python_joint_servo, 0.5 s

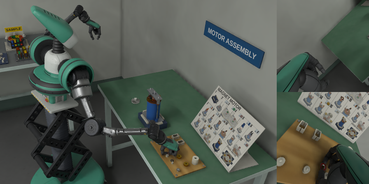R joints -9 42 62 77 50 -73 -28, 273 -745 7, 0 -1 -100, 89 -46 0, 8, tips 18 30 106, 18 62 108, 6 43 69, -10 40 61, -21 40 55. L joints 84 58 -36 123 -94 101 -146, 410 183 338, -1 0 -100, -91 42 1, 8, tips 15 -31 124, 15 -63 126, 7 -44 74, -10 -40 66, -22 -39 59. Torso joints 261. Base. Camera -630 -1512 1161, 55 64 -54, 77 -64 3
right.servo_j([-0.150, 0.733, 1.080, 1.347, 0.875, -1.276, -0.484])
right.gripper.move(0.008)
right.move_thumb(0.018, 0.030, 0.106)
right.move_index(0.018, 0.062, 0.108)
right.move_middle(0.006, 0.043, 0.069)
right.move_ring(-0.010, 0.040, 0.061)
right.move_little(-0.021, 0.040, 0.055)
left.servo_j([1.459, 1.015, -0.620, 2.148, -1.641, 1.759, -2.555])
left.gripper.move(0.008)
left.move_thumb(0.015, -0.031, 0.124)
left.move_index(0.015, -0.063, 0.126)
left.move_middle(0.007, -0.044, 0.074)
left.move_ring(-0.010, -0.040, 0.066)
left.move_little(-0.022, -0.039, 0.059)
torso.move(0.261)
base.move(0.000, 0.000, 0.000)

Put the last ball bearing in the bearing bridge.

right.servo_j([-0.152, 0.738, 1.085, 1.355, 0.875, -1.286, -0.478])
right.gripper.move(0.000)
right.move_thumb(0.018, 0.034, 0.104)
right.move_index(0.019, 0.055, 0.105)
right.move_middle(0.006, 0.043, 0.065)
right.move_ring(-0.010, 0.041, 0.057)
right.move_little(-0.021, 0.041, 0.052)
left.gripper.move(0.007)
left.move_index(0.015, -0.062, 0.125)
left.move_little(-0.021, -0.039, 0.059)
